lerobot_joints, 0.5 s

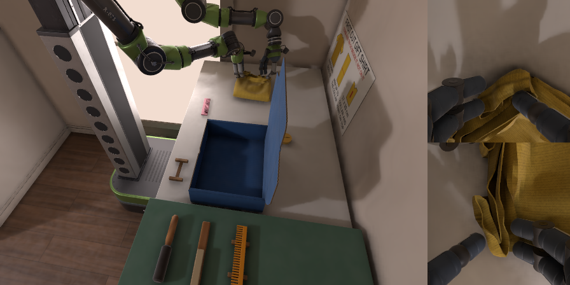R joints -43 19 68 38 -45 114, 500 227 41, 22 19 -96, -3 -98 -20, 23, tips 0 -21 145, 12 19 147, -12 20 147. L joints 8 26 61 38 -80 110, 618 231 38, -14 -3 -99, 50 -87 -5, 24, tips 0 21 146, 12 -20 147, -12 -20 146. Torso joints 700. Base. Camera 551 -815 730, -12 64 -76, 99 17 -2
{"right_j1.pos": -42.6, "right_j2.pos": 18.6, "right_j3.pos": 68.1, "right_j4.pos": 38.1, "right_j5.pos": -45.4, "right_j6.pos": 114.1, "right_grip.pos": 18, "right_thumb_x.pos": 0.0, "right_thumb_y.pos": -20.8, "right_thumb_z.pos": 145.3, "right_index_x.pos": 11.5, "right_index_y.pos": 19.3, "right_index_z.pos": 146.7, "right_middle_x.pos": -11.5, "right_middle_y.pos": 19.6, "right_middle_z.pos": 146.7, "left_j1.pos": 8.1, "left_j2.pos": 25.8, "left_j3.pos": 61.1, "left_j4.pos": 37.6, "left_j5.pos": -80.0, "left_j6.pos": 110.1, "left_grip.pos": 19, "left_thumb_x.pos": 0.0, "left_thumb_y.pos": 21.0, "left_thumb_z.pos": 145.6, "left_index_x.pos": 11.5, "left_index_y.pos": -19.9, "left_index_z.pos": 146.6, "left_middle_x.pos": -11.5, "left_middle_y.pos": -19.8, "left_middle_z.pos": 146.5, "t1.pos": 699.7, "forward.pos": 0.0, "left.pos": 0.0, "turn_left.pos": 0.0}

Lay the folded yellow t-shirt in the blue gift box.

{"right_j1.pos": -43.0, "right_j2.pos": 19.3, "right_j3.pos": 67.7, "right_j4.pos": 37.7, "right_j5.pos": -45.3, "right_j6.pos": 114.8, "right_grip.pos": 23, "right_thumb_x.pos": 0.0, "right_thumb_y.pos": -24.2, "right_thumb_z.pos": 145.0, "right_index_x.pos": 11.5, "right_index_y.pos": 22.6, "right_index_z.pos": 146.3, "right_middle_x.pos": -11.5, "right_middle_y.pos": 22.9, "right_middle_z.pos": 146.3, "left_j1.pos": 8.6, "left_j2.pos": 25.7, "left_j3.pos": 61.7, "left_j4.pos": 37.6, "left_j5.pos": -80.7, "left_j6.pos": 110.0, "left_grip.pos": 24, "left_thumb_x.pos": 0.0, "left_thumb_y.pos": 23.8, "left_thumb_z.pos": 145.3, "left_index_x.pos": 11.5, "left_index_y.pos": -23.3, "left_index_z.pos": 146.3, "left_middle_x.pos": -11.5, "left_middle_y.pos": -22.7, "left_middle_z.pos": 146.1, "t1.pos": 699.7, "forward.pos": -0.1, "left.pos": 0.0, "turn_left.pos": 0.0}
